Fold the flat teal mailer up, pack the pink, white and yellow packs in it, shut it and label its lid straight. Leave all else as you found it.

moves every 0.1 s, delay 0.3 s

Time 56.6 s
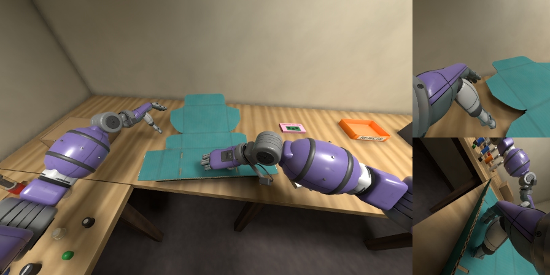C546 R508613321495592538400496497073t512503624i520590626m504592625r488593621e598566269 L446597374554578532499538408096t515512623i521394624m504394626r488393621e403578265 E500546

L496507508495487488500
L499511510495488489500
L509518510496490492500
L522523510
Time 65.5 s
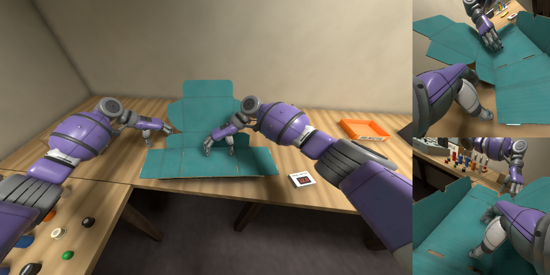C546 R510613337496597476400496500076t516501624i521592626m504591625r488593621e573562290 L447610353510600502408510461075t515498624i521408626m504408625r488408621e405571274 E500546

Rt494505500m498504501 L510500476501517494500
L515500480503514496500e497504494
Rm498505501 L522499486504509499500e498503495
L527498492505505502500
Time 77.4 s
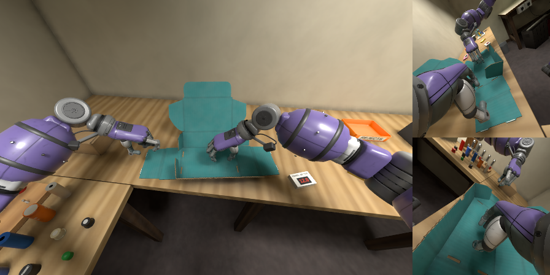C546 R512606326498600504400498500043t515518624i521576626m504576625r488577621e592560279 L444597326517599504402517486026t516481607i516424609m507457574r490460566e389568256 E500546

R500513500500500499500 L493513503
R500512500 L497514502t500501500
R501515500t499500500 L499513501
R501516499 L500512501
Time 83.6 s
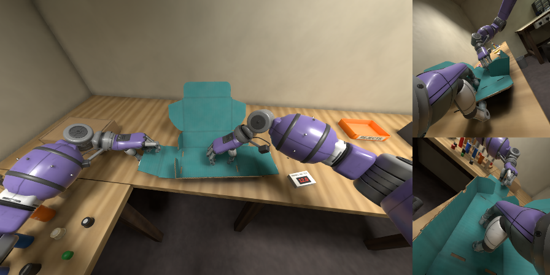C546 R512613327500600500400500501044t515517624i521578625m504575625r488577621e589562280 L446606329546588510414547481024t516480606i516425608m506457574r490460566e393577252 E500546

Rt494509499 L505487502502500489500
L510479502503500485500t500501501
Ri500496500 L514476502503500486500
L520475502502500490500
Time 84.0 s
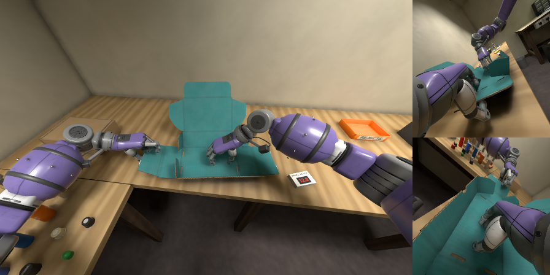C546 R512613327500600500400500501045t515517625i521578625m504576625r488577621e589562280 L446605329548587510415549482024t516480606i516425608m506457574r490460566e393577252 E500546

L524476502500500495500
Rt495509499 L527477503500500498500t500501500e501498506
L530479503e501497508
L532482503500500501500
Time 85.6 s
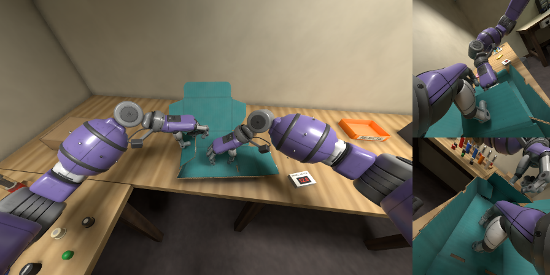C546 R512613327500600500400500501045t515516625i521577626m504576625r488577621e589562280 L490589331539592508410540481025t516481606i516425608m506457574r490460566e406576271 E500546

Rt497510499 L479482500503500484500
L472482500504500483500
Rm500501500 L462485501503500484500
L456492501502500488500t500501500
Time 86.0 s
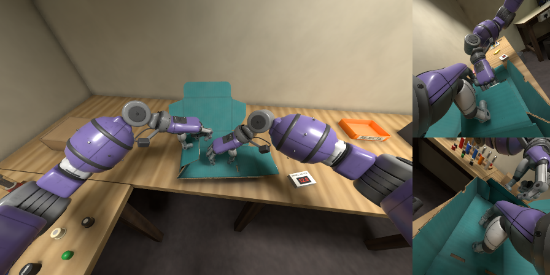C546 R512613327499600500400499501046t515516624i521577625m504576625r488577621e589563280 L490590331536593508409537480025t517481606i516425608m506457574r490460566e406576271 E500546

L453499500502500492500t499501500
Rt497511500m499501501 L453503500501500496500
Ri500497501 L455504500t499500500e483490486
L458497501499500503500t500499500e483484492
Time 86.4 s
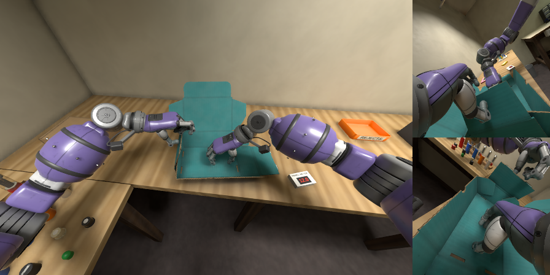C546 R512613327499600500400499501045t515516624i521576625m504577625r488577621e589562280 L477583330554583511419556483026t517482607i516425608m506457574r490460566e399577261 E500546

L466484501498500506500e484480499
Rt497510499i500501500 L479480501497500509500e487479505
L495487500497500513500
Rt498510499i499502500 L506494499496501516500
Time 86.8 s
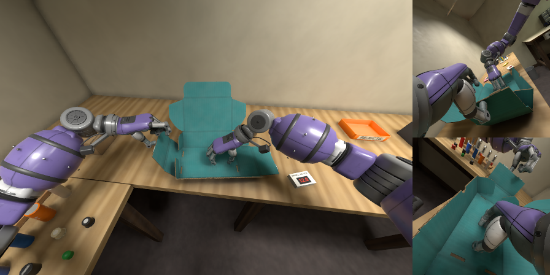C546 R512613327500600500400500501043t515517625i521574626m504577625r488577621e589562280 L459584330556582512420558483027t516482607i516425608m506457574r490460566e392574255 E500546

Rt498509499 L510497499496500518500
Ri500503500 L511497499496500519500
Ri500503500m501500500 L510497498496500518500
Ri500503500m501499500 L510497499496500517500
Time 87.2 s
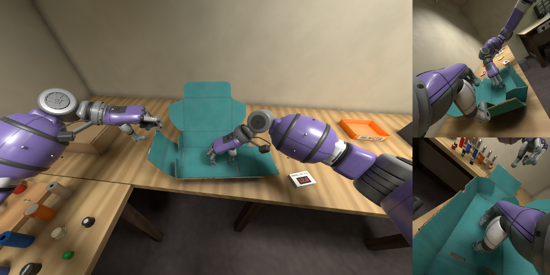C546 R512613327500600500400500501043t515517625i521574625m504577625r488577621e589562280 L454578329542590509412543481026t516482607i516425608m506457574r490460566e388566258 E500546

Ri500503500 L508498500497500514500
Ri500503500 L505499500498500509500
Rt497508499i500503500 L502500501499500505500
hold
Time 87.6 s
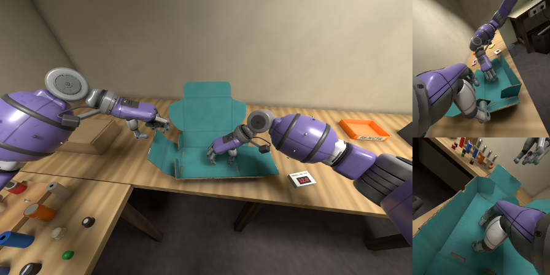C546 R512613327500600501400500501044t516518624i521575625m504578625r488577621e589562280 L458576327515599503403515479026t516482607i516425608m506457574r490460566e391560268 E500546

Rt497508500
Rt497508500i500503501
hold
Rm499498501
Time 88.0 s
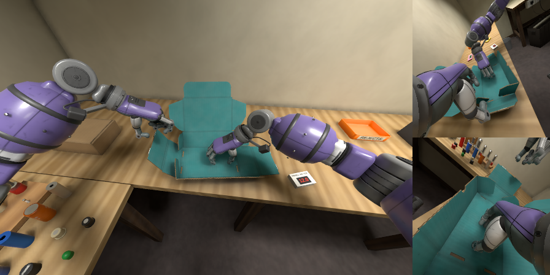C546 R512613327500600501400500501045t516517624i521576625m504578625r488577621e589562280 L458576327508600502403508479026t516482607i516425608m506457574r490460566e391559269 E500546

Rt497507499m499498500 L500502501
Ri500502500
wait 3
Ri500501501 Lt501502504i500497506m500500504r500500501
Rm500500501 Lt502509512i500487514m499498520r499502513
Lt502519516i502477515m498478541r498493537
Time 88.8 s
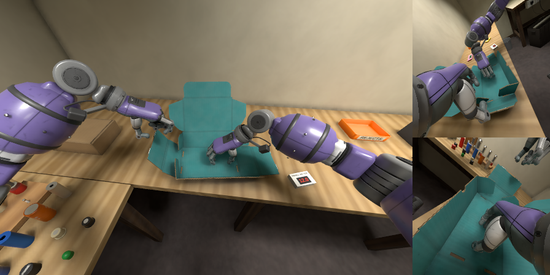C546 R512613327500600500400500501045t516517624i521577625m504576625r488577621e589562280 L458576327508600502403508479026t516482607i516425608m506457574r490460566e391559269 E500546

Rt496507500m501501500 L500501502t498524511i504476508m498445543r497456552
Ri501502500 Lt498519504i505486502m499448527r498439540
Lt499511500m500462507r498450515
Lt499505499i501499500m500483500r501474500
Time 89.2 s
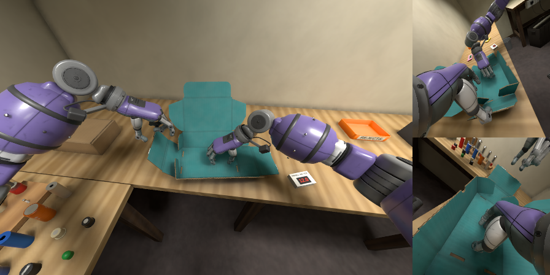C546 R512613327499600500400499501044t516517624i521577626m504576626r488577621e589562280 L458576327508600502403508479057t518496622i517404624m505445609r490458595e391559269 E500546

Lr500488498
Rm499500500 L500501502t499501500
Ri500501500 Lr500497499
Rt496506500
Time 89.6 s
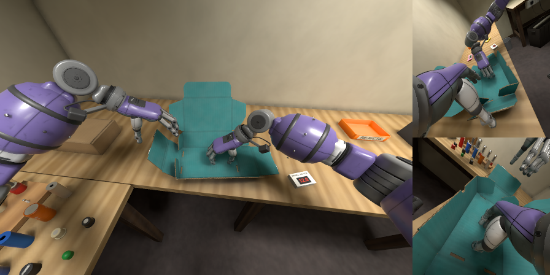C546 R512613327500600500400500501045t516517625i521577626m505577625r488577621e589562280 L458576327508600502403508479096t516511623i521395624m504395625r487398623e391559269 E500546

hold
R500515499
R500504499m500501500
R501490499t496505499e505494500 L501501502t500499500i500504501m500502500r500502500
R500470500e507486502 L510502499503501501500t500493501i500509501m500507500r500507500
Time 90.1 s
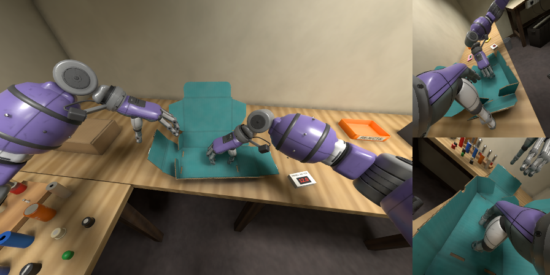C546 R512613327500600500400500501045t516517625i521577625m504577625r488577621e589562280 L458576327508600502403508479096t515512623i521394624m504394625r487393622e391559269 E500546

R500453500t501498500i500499500e507479504 L522503494507503502500t500491501m500512500r500512500
R505454494501500501500t502490500i500504500m500505500r500506500 L535505490511504503500t500492501i500506500m500512500r500511500
R513462489503500501500t502484500i500510500m500511500r500511500 L543506489514505504500t500494500i500505500m500505500r500505500
R523477481504500500500t501483500i500513500m500513500r500514500 L548507488516505504500t500496501i500503501m500499500r500502500
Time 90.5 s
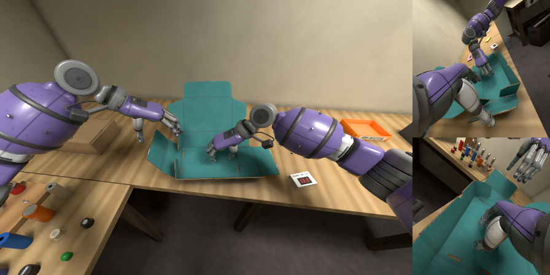C546 R512605326499600500400499500041t512522624i521578625m504577625r488577621e591559280 L461577326507600505402508480092t515508624i521402625m504399625r487399622e392559269 E500546

R530489475506500500500 L550508488516505504500t500486501i500508501m500503500r500501500
R534500470507500500500 L542518489514504504500t500498500i500501500m500501500
R536504469508500500500 L531530492511504503500t500490500i500506500m500504500
R537505469508500499500 L517542495t500505499i500497499m500501500
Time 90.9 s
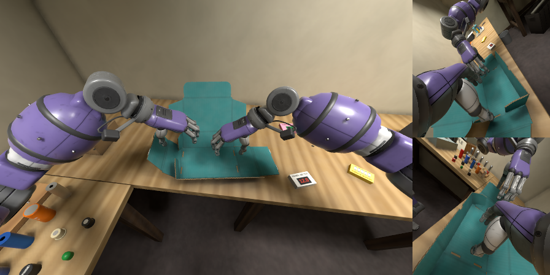C546 R518592321499600505400499500069t515505624i521589626m504589625r488590622e598553277 L478579322503597524401506488078t515499625i521407626m504406625r487407622e397563272 E500546

R536505469507500499500 L506547498502501500500
R537505469507500499500 L501549500m500499500
R537505469507499500500 L499547500
R534508471507499500500 L500538499
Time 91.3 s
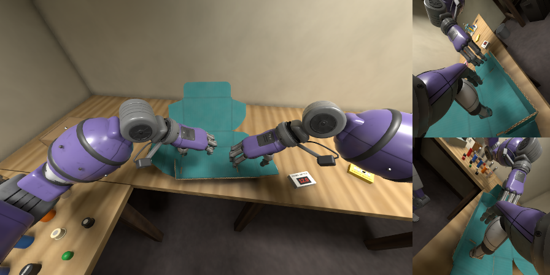C546 R533593309499599517400499501075t515502624i521591626m504591625r488592621e612549259 L489592320501594535400503493069t515494625i521410625m504409625r487407622e403570273 E500546

R532513473506500499500 L499530499
R524522479505500499500 L500520500
R516532486503500500500 L500514501
R508536493 L500510501
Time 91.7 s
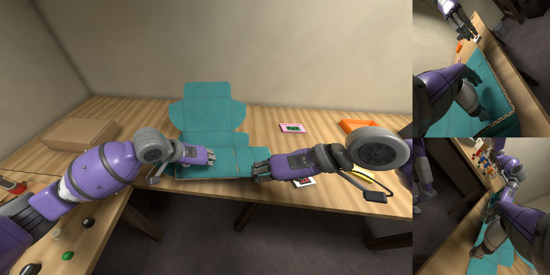C546 R547595297499596527400500500075t515502624i521591626m504592625r488592621e622537238 L489609320501593536400504493075t515498624i521408625m504408625r487407622e403577266 E500546

R503534498 L499511501
R500525508 L498511501
R499516519 Lt502498501
R500507527499499501500 Li501500501
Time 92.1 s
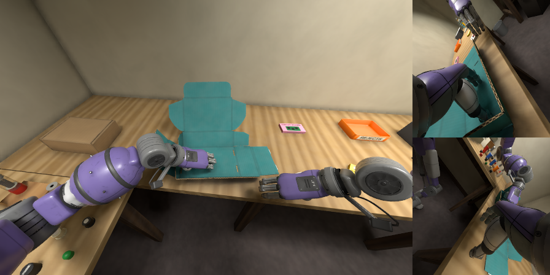C546 R553608293500595531400500500075t515502624i521591626m504592625r488592621e623531230 L489613320500593536400503493076t514500624i520408625m504408625r487407622e404579265 E500546

R501500531498498503500 Lt504497501i502500501
R501496532497498504500
R500495531497498503500e494512521 Lt504497501
R500496523498499502500 L498511502t504497501i502500500
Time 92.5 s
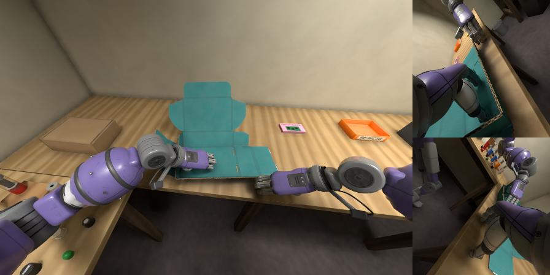C546 R553613300498595530400499499075t515502624i521591626m504592625r488592621e622538236 L490613320500593537400503493076t513500624i520408625m504408625r487407622e404579265 E500546

Lt505497501
hold
R499500501500500500500r499500500 Lt505496501i502500500
R499500502
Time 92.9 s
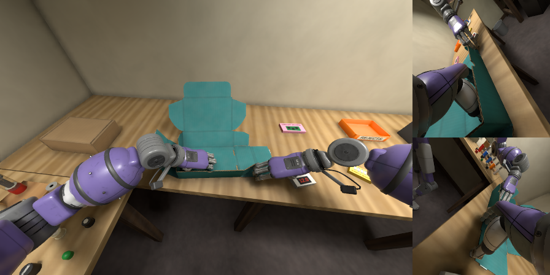C546 R553611309494596527400494496075t515502624i521591626m504592625r488593621e620543243 L490613320500593537400503493076t513499624i520408625m504408625r487407622e404579265 E500546

R497499511497499503500r499500500 Lt506496500
R493497522492497507500r499500500 Lt505498500
R486495525489496508500 Lt502495501i501503501m500501500
R480493522487497507500r499501500 Lt502491501i500505501m500503500
R476493516488498503500r499501500 Lt501493501i500504501m500502500
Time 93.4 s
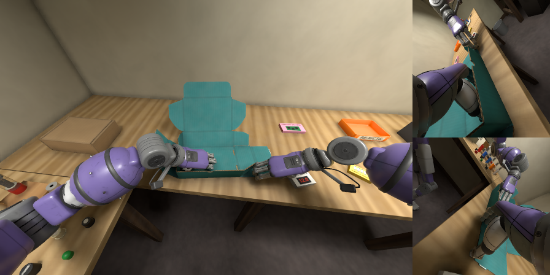C546 R553611311492596525400493496075t515502624i521591626m504592625r488592622e619544245 L489613320500593537400503493076t514499624i521408625m504408625r487407622e404579265 E500546

R473493513490500499500 Lt502492501
R471494511492501495500 Lt502493501i501503500
R470495510494502493500r501500500 Lt502494501
R470499504496502491500m500502500
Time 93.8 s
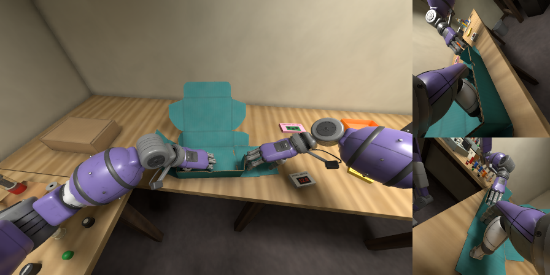C546 R545608318482598509402483493075t515502624i521591626m504591625r487592622e612552257 L490613320500593537400503493075t513499624i520408626m504410625r487407622e404579265 E500546

R472504496499501491500
R476506489500500493500i500502500e493498510 Lt502495501m500499500
R481507485500500495500m500499500 Lt502496501i501502501
R488506488500500497500m500499500 Lt502496500i501502500
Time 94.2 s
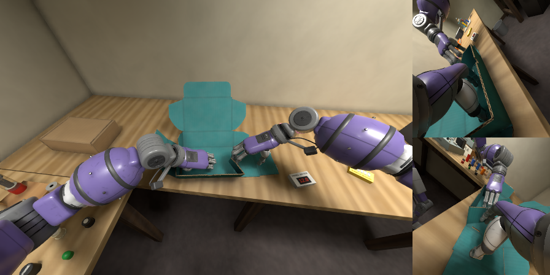C546 R534606321491600500400491497074t515502624i521590626m504592625r487592622e606554267 L490613320500593537400503493075t513500624i520408625m504410625r487407622e404579265 E500546

Ri500502499 Lt502494500i501503500
Lt503489501i501505501m500502500
R501501502 Lt503491501i501505501m500501500
R508498509500500502500 Lt502493501i501503501
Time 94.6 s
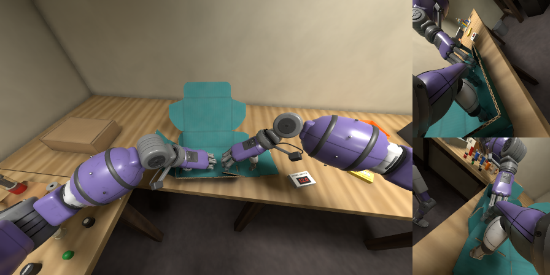C546 R526609316500600500400500497075t515502624i521591626m504592625r488592622e604554270 L490613320500593537400503493075t513500624i520409625m504409625r487407622e404579265 E500546

R518494517500500505500 Lt502495501i501503500m500499500
R530493517500499508500i501500501 Lt502496501i501502500
R540497510501499510500
R545502502503499510500i500499500 Lt502497500m500499500
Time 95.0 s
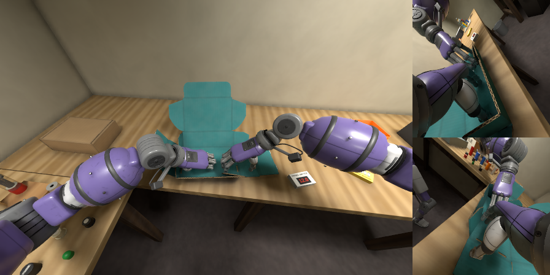C546 R527609317499600500400499497076t515502624i521593625m504592625r488592622e604554270 L490613320500593537400503493075t513499624i520408626m504411625r487407622e404579265 E500546

R544505496504498508500 Li501501500
R539501495504498505500
R532495497502499503500
R520494500
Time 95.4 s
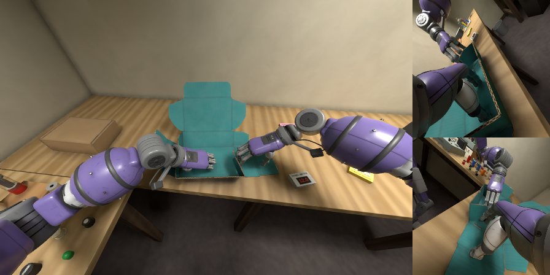C546 R541607321486599502401486495076t515502624i521593625m504592625r488592622e609553263 L490613320500593537400503493076t513500624i520408625m504410625r487407622e404579265 E500546

hold
hold
hold
Lt502498501
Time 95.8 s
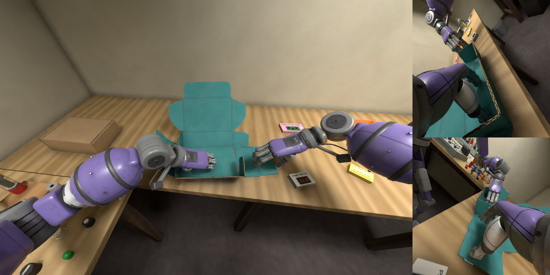C546 R554606319480598506402481493075t515502624i521592625m504592625r488592622e614551255 L489613320500593537400503493076t513500624i520408625m504409625r487407622e404579265 E500546

R500501502500500500500
hold
R499502503
hold
hold
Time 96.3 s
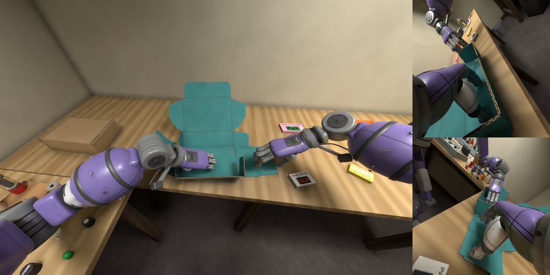C546 R554606319480598506402481493075t515502624i521592625m504592625r488592622e614551255 L490613320500593537400503493076t512500624i520408625m504409625r487407622e404579265 E500546

hold
R502501507499503499500 L498498502
R504501514499506499500 L497486504498501499500
R506501518498508499500e497498508 L498479510493501498500
R507501519498509498500 L499480514488501499500t501500500i500499500m500499500
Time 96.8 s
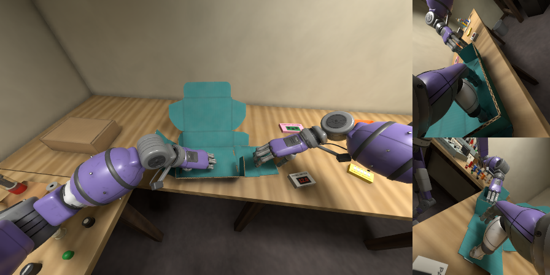C546 R554606320480598506402481493075t515502624i521592625m504592625r488592622e613551256 L490613320500593537400503493076t513500624i520408625m504409625r487407622e404579265 E500546

R507501522498510498500 L499488518484501499500
R507502524498511498500 L499495520482501499500
R508502525498511498500 L498499521482501498500
R507501525498511498500 L499499520482501498500
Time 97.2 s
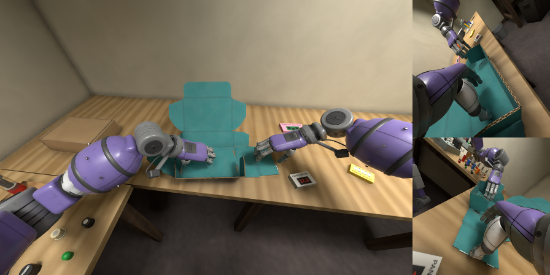C546 R557606325483598505402483504075t515502624i521592625m504592625r488592622e612550258 L489607323501596528400503493074t514498625i521409625m504409625r487407622e405576269 E500546

R506502526498511498500 L498499521482501498500
R504503528498511498500 L499500521482501499500
R502504530499511498500 L499504519484500499500
R500504532500511498500 L499508517485500499500
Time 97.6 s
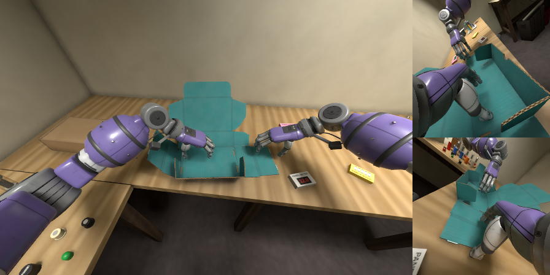C546 R560607335486599504403486519075t515502624i521592625m504592625r488592622e609551262 L488606330504600503400504494075t515498625i521408625m504408625r487407622e412572279 E500546

R496505530500509499500e484501520 L499515510491500500500
R492505529500507499500 L499520504
R488505526500504498500 L499519500
R486505522 L499514500500500500500
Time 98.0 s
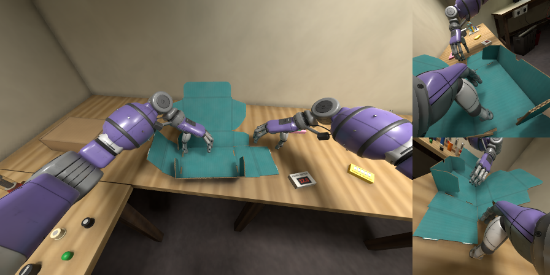C546 R561608348489599504407489534075t515502624i521592625m504592625r488592622e604553269 L488607337506598479400505494075t515498625i521408625m504408625r487407622e423568287 E500546

R485504517500499499500 L500509501
R484504511500497499500 L499511500
R486502497499495500500 L499512499
R490500483498493501500 Lt498498500
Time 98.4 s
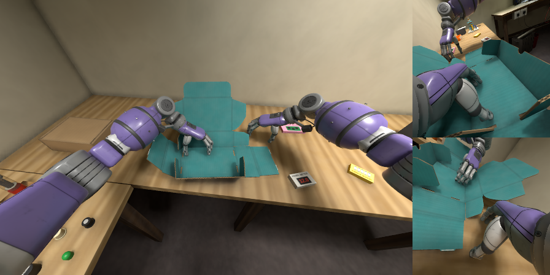C546 R557610359491600504409490541075t515502624i521592625m504592625r488592622e596554279 L488613338506597476400504494075t516499624i521408625m504408625r487407622e426569288 E500546

R497498475497489502500 Lt497498500
R501497473496485504500 Lm499498500
R500498473497483505500i501499501
R497499473498482506500e506501495 Lt496497500
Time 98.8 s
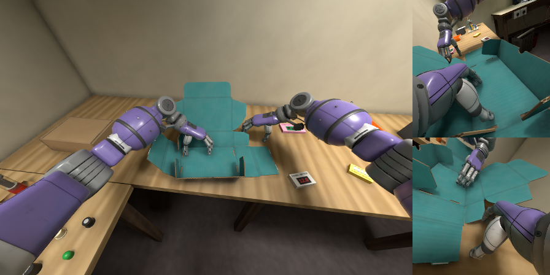C546 R551611358491600502407491535075t515502624i521592625m504592625r488592622e593555281 L488613339505597476400504495076t517500624i521408625m505409625r488408621e427569288 E500546

R491500475500483505500 Lt496496500m498498501
R485500480503486504500 Lt495496501
R479499486504491501500i501500500 Lm498497501
R474498491505495498500 Lt495495501
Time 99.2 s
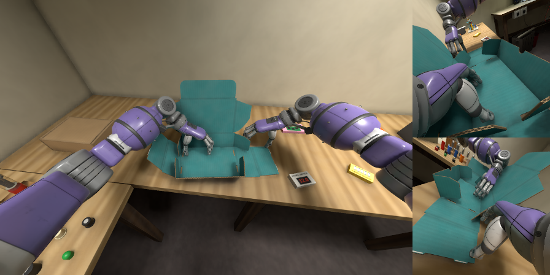C546 R550609346485599496402485513075t515502624i521592626m504592625r488592622e596555278 L488613338505597477400504494076t517500624i521408625m505409625r488408621e426569288 E500546

R470498493503498495500m501501500
R469499494502499493500i500501500 Lt495495500r499499501
R468499498500500491500
R469501503500500491500r500502500e485494516 Lt494495500
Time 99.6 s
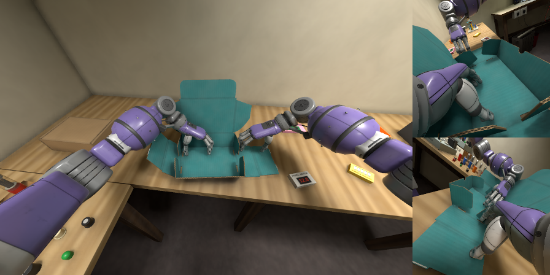C546 R542609339483599499401483498074t515502624i522591626m503591625r488592622e597556276 L488612338505597477400504494076t516500625i521408625m504409625r487408621e426569288 E500546

R473504510500500492500e481495519 Lt494494500m499497501
R480507513500500495500e480498517 Lr500499500
R488506510500500497500r499502500
hold
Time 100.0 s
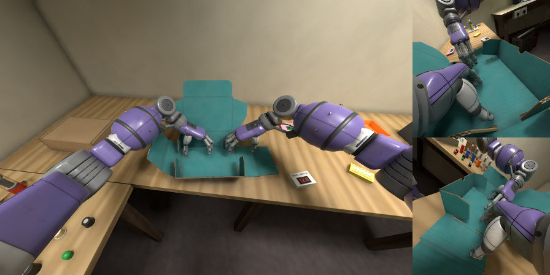C546 R529608338496600500400496497075t515502624i522592626m504592625r488591622e592554282 L488613338505597477400504494076t516499625i521408625m504408625r487408622e426569288 E500546

hold
R503501501 Lt493494500
R512498495500500503500
R523494490499500506500 Lr500500499
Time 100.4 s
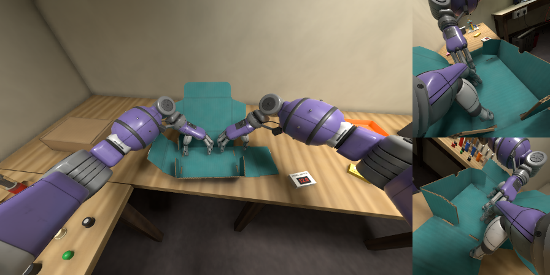C546 R525610341500600500400500497075t515502624i522592626m504592625r487592622e589554285 L488613338505597477400504494076t516499624i521408625m504408625r487407622e426569288 E500546

R534492493499500510500 Lm500498501
R537490499499500511500
R528479502500500508500 Lt493493500
R514466501r500499500
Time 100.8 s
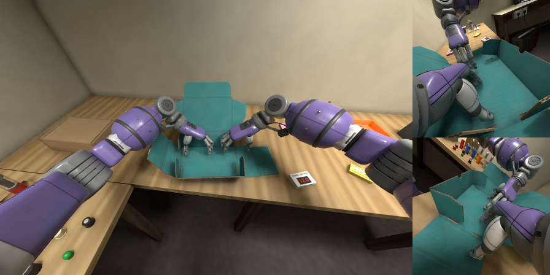C546 R529609339496600500400496497075t515502624i522592626m504592625r487593622e593554281 L488613338505597477400504494076t516499624i521408625m504408625r487407622e426569288 E500546

R504463500 Lr500500501
R502469500499500500500e506485501 Lt492493499
R501483500
hold
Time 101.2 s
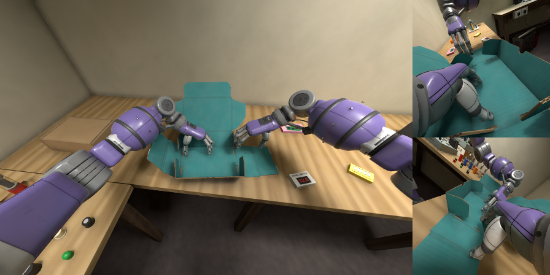C546 R540600338485599500401485497075t515502624i522592626m504592625r487593622e599553276 L488613338506597477400504494076t516499624i521408625m504408625r487407621e426569288 E500546

Lt492492500r500501500
Lm499499500
L499512499
R500501501499501500500 L499511499t499491500i500504500m499502500r500502500
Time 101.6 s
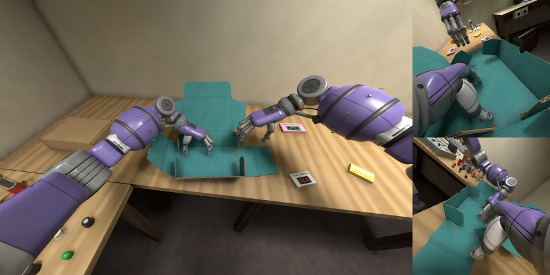C546 R540591337485599500401485497075t515502624i522592626m504592625r487592622e601548276 L488612338506597477400504494075t514498624i521408625m504407625r488407622e426569288 E500546

R501499501497506502500 L499505499t502488501i500509500m500508500r500508500
R502496500494511503500 L499498499t503486501i500513500m500512500r500512500
R503494499491516504500 L499489498i500511500m500512500r500512500e493494500
R503493497489519505500t500497500i499503499m500503500r500503500 L499481496501499499500t502497500i500505500m500505500r500505500e490493499
